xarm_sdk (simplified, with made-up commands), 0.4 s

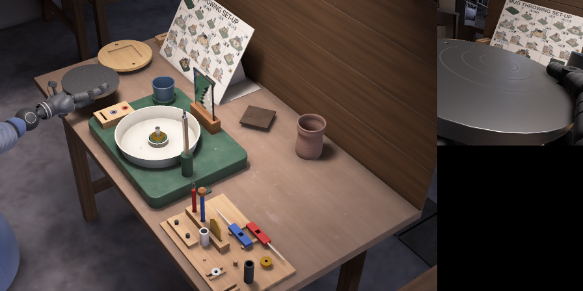R 647 -249 841, 98 21 -3, 21 -96 20, 64, tips 0 -53 176, 15 61 180, -15 6 178. Base. Camera 36 -1980 2106, 41 63 -65, 84 -55 0
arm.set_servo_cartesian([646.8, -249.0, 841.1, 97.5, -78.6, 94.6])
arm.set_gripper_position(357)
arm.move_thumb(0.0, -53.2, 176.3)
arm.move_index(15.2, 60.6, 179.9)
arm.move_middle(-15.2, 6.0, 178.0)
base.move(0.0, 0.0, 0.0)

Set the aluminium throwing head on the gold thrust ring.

arm.set_servo_cartesian([660.9, -334.0, 888.0, 94.2, -78.6, 97.3])
arm.set_gripper_position(274)
arm.move_thumb(0.0, -31.4, 173.9)
arm.move_index(15.2, 59.6, 180.0)
arm.move_middle(-15.2, -15.7, 166.5)
